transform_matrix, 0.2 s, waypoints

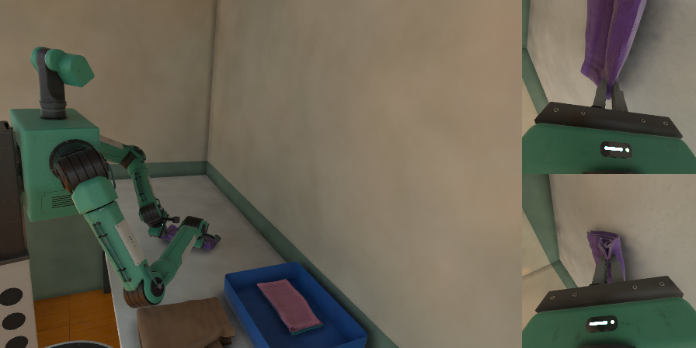R 598 -65 51, 54 49 -69, -52 -46 -72, 8. L 478 79 52, 50 43 -75, -57 -49 -66, 11. Base. Camera -173 -1333 889, 61 73 -32, 79 -61 11
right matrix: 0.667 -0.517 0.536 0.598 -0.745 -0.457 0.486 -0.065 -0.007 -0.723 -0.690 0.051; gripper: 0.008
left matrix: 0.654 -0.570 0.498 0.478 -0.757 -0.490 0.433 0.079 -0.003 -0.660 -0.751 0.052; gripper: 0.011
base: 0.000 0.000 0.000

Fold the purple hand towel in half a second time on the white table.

right matrix: 0.663 -0.528 0.530 0.600 -0.749 -0.461 0.477 -0.062 -0.007 -0.713 -0.701 0.065; gripper: 0.006
left matrix: 0.654 -0.575 0.492 0.479 -0.756 -0.496 0.427 0.081 -0.001 -0.651 -0.759 0.064; gripper: 0.007
